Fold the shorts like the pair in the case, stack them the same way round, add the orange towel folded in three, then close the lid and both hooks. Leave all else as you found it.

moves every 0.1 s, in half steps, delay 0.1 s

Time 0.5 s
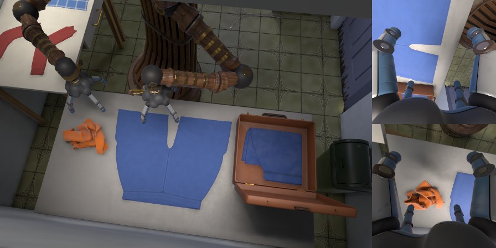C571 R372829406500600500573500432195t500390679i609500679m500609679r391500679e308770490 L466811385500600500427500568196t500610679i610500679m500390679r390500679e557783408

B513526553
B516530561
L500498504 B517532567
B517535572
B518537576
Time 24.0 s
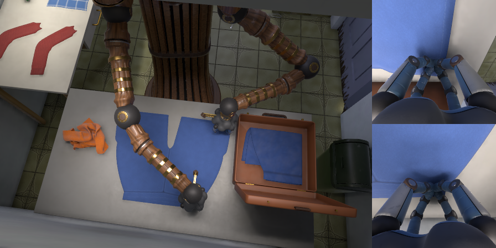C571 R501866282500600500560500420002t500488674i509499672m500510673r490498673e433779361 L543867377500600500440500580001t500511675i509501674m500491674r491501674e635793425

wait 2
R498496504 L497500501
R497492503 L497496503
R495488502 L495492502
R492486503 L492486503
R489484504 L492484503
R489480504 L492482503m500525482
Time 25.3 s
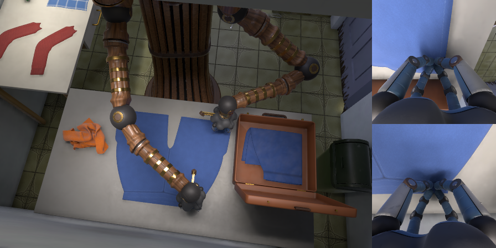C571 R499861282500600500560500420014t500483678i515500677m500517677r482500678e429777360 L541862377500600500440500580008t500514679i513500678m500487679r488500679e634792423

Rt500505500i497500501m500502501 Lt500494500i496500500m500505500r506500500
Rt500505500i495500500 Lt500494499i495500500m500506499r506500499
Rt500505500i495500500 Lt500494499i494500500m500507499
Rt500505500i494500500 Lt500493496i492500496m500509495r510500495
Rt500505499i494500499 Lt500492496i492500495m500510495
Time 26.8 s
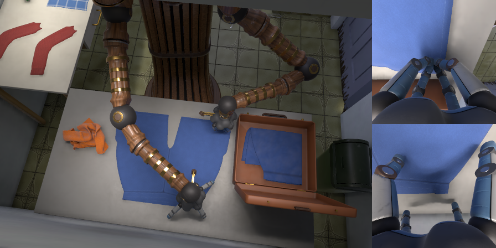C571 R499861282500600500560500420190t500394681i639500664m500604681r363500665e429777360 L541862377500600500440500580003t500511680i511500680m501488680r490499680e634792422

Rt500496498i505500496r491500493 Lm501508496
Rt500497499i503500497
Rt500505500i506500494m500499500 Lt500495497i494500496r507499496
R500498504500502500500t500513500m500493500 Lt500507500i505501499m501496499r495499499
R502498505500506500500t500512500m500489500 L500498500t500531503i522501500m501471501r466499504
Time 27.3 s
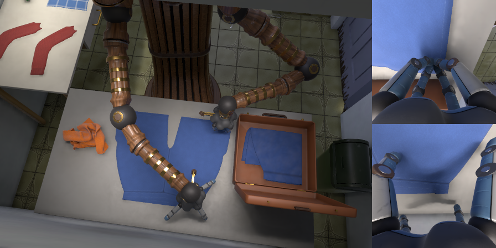C571 R499861282500600500560500420189t500397679i640500663m500606680r354500658e429777360 L541862377500600500440500580005t500512680i513500680m501488680r489499680e634792422

R504498506500508500500t500509499m500490499 L498498499499500502500t500543501i544500501m501453501r456499501
R506496507500510500500t500505499m500490499 L498498499t500536499i543500500m500465499r457500499
R505496509500510500500t500504500m500490500 L498498499501500503500t500521497m500475498r475501497
R505498509500512500500t500505500m500488500 L499496497501500503500t500509498m499488498r489501498
R508498508500514500500t500507500m500488500 L496496498501500503500m499493499
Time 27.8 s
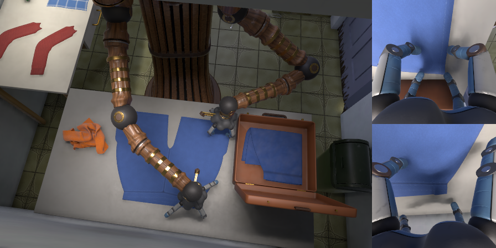C571 R501861284500600500552500414160t500409679i640500663m500588679r354500658e430778360 L541862376498600500440498580098t500559679i559500679m501442679r440499680e634792423

R509498508500514500500t500508500m500489500 L496498498500500504500
R507498509498516499500t500507500m500488500 L499498497
R507498509498518499500t500507500m500488500 L499498497498500504500
R508498508500518500500t500507500m500488500 L497498497500500504500t500499500i499500500m499501500r501501499
R509498510500518500500t500508500m500488500 L497498497
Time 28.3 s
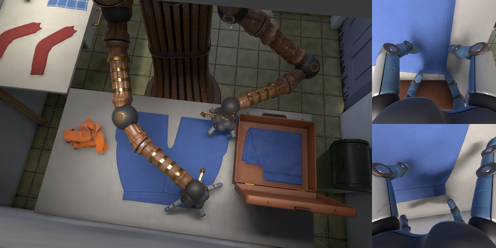C571 R504861285500600500537500407129t500421679i640500663m500570679r354500658e432779361 L540861375494600501440496580102t500560679i560500679m501439679r440499679e635793425

R509498510500518500500t500508500m500488500 L497496497500500504500
R508498508501520498500t500508500m500488500 L496496498500500504500
R508498508501520498500t500511500m500495500 L498498499500500504500
R507498509500520500500t500512500m500495500 L498498499500500504500
R507498509500522500500t500512500m500496500 L499498497500500504500
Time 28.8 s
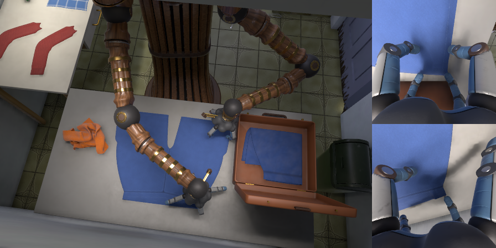C571 R506861287500600500521500402102t500434679i640500663m500557679r354500658e433780361 L540861374491600501440493580100t500560679i560500679m500440679r441500679e635793427

R506498507500522500500m500499500e513494499 L498498499500500504500
R504498506500522500500t500505499i505500496m500489498r501500501 L498500499500500504500
R504496506500522500500t500501500i506500495m500498500r500500499 L498500499500500504500
R504498506500520500500t500502500m500497500 L498498499500500504500
R500498504500520500500t500509498i500500499m500491497r502500502 L497498501500500504500
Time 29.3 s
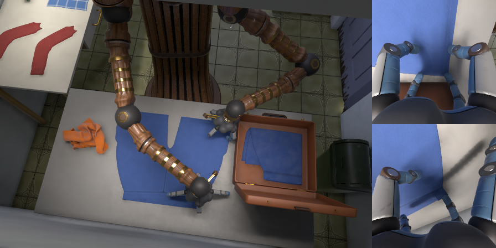C571 R508861288500600500499500400085t500444678i644500660m500549678r356500659e434780361 L540861373486599502441490580100t500560679i560500679m500440679r441500679e636794429

R498498504500518500500t500503500i501500499m500502500r497500497 L497498501500500504500
R498498504500516500500t500500501m500505501r495500496 L497498501500500504500
hold
R499500502 L499500502
R497502501
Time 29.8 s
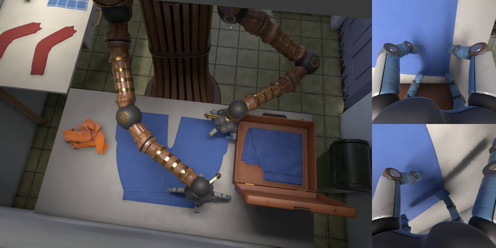C571 R509861288500600500486500401084t500448679i646500658m500552679r355500658e434781362 L540861373483598502441488580100t500560679i560500679m500440679r441500679e636794431

R497504503 L499500502
R497504503 L497500503
R499502502 L497502503
R499502502
R498502504 L499500502
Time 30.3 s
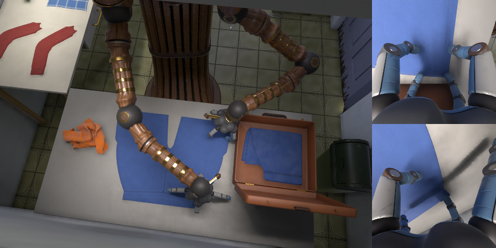C571 R509863288500600500487500401084t500448679i646500658m500552679r354500657e435781362 L540862373483598502441488580100t500560679i560500679m500440679r441500679e636795431

R497504503 L499500502
hold
R499502502 L497500501
hold
R497500503 L499500502
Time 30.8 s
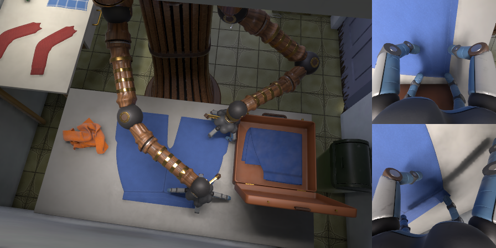C571 R509864288500600500487500401084t500448679i646500658m500552679r354500657e435782362 L540862373483598502441488580100t500560679i560500679m500440679r441500679e636795432

hold
hold
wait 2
R499500502
R499502502
R498502504
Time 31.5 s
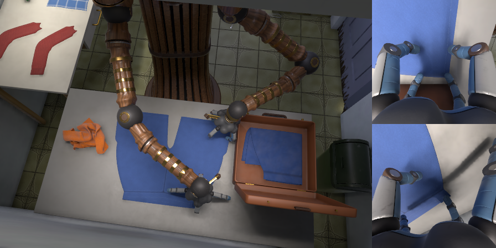C571 R509864288500600500487500401084t500448679i646500658m500552679r354500657e435782362 L540862373483598502441488580100t500560679i560500679m500440679r441500679e636795432

hold
R497500503
hold
R499502502
hold
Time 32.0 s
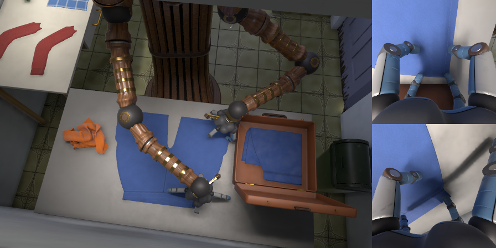C571 R509865288500600500487500401084t500448679i646500658m500552679r354500657e436782362 L540862373483598502441488580100t500560679i560500679m500440679r441500679e636795432

R498500504
R497500503t500502500m500498500
R498502506t500507498i497500502m500490497r503500503
Rt500514496i494500505m500480494r506500505
R497502507t500521493i492500506m500470489r507500506
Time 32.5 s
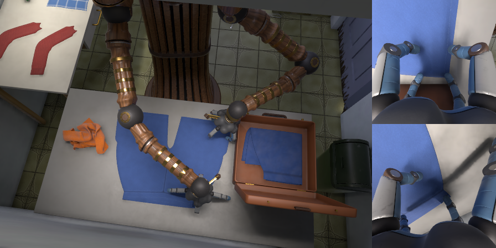C571 R509866288500600500487500401074t500453678i644500659m500546677r355500659e436783362 L540862373483598502441488580100t500560679i560500679m500440679r441500679e636795432

R498500506t500521492i492500506m500472488r508500506
R499500506t500513496i492500506m500483494r508500506
R499500506t500488507i509500493m500519510r493500494
R498500506i510500492
R498500506t500491505i509500493m500517509
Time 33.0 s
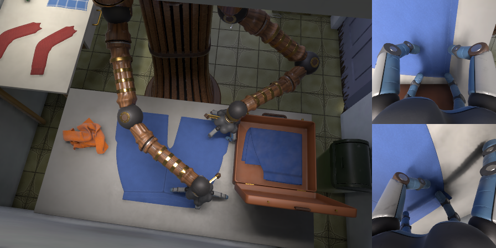C571 R509867289500600500487500401042t500467676i641500662m500529674r360500662e435784363 L540862373483598502441488580100t500560679i560500679m500440679r441500679e636795432

Rt500497502m500507504
R499502506t500451503m500502502
R499504508t500447501
Rt500461500m500500502
R499506508t500493498
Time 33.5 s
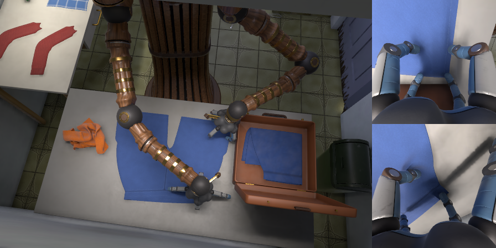C571 R509866290500600501487501401093t500423680i646500657m500535678r355500658e434784363 L540862373483598502441488580100t500560679i560500679m500440679r441500679e636795432

R501502509t500509500m500496501
R501502509t500512500m500496500
R499502508t500512500m500495500
R499504506t500512500m500495500
R499504506t500512500m500495500
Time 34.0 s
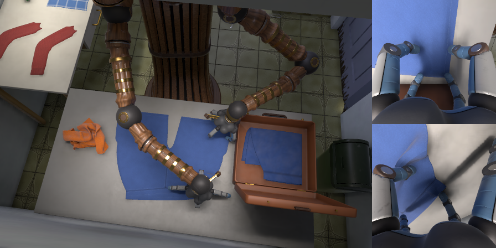C571 R509866291500600500487500401081t500431679i646500657m500532679r355500658e433785363 L540862373483598502441488580100t500560679i560500679m500440679r441500679e636795432

R499504506t500512500m500495500
R499504508t500513500m500495500
Rt500513500m500495500
R499504506t500513500m500495500
R499504506t500513500m500495500
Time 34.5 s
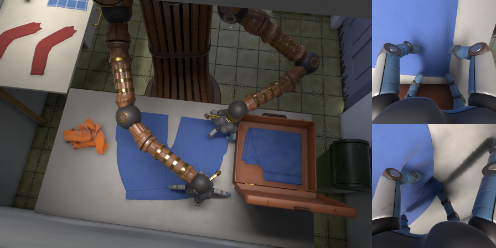C571 R509866292500600501487501401054t500451679i646500657m500525679r355500658e433785363 L540862373483598502441488580100t500560679i560500679m500440679r441500679e636795432

R499504508t500513500m500494500
Rt500513499m501494499
R498506506t500513499m500493499
R497504507t500513499
R499504508t500512500m500494500
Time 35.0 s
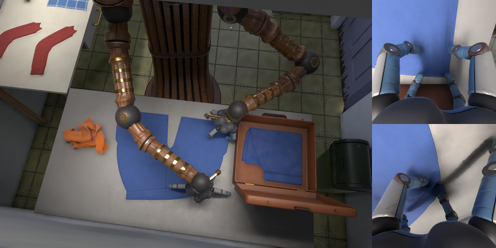C571 R509866293500600500487500401027t500471679i646500657m500518679r355500658e432786363 L540862373483598502441488580100t500560679i560500679m500440679r441500679e636795432

Rt500511500
R499506508t500504500m501494499
R499506508t500505500m501493499
Rt500499500
R498504506t500499500m500494499
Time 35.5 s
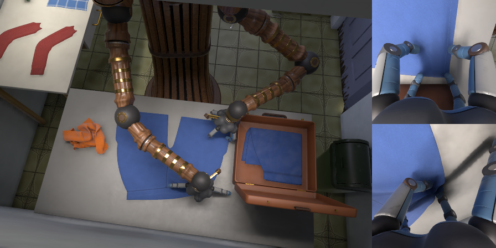C571 R510866294500600500487500401009t500483679i646500657m500512680r355500658e432786363 L540862373483598502441488580100t500560679i560500679m500440679r441500679e636795432

R498506506m500493501
Rm500493501
Rt500505498m500493496
R499508506t500515493i497500503m500481485r505500504
R499506506t500523487i493500506m500470475r508500506
